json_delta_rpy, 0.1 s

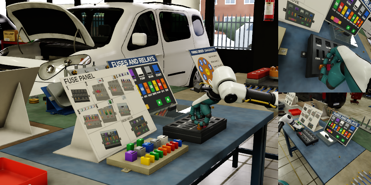R 570 -275 58, 0 1 -100, 30 -95 -1, 2, tips 19 34 106, 21 58 109, 7 45 63, -10 43 56, -22 41 51. Base. Camera 1089 1041 457, -21 -96 -19, -98 21 1

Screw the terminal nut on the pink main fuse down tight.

{"arm": {"rotation": {"roll": 0.2, "pitch": 0.0, "yaw": 11.8}, "grip": 0.08, "index": {"index_x": 0.2, "index_y": 1.7, "index_z": 0.2}}}
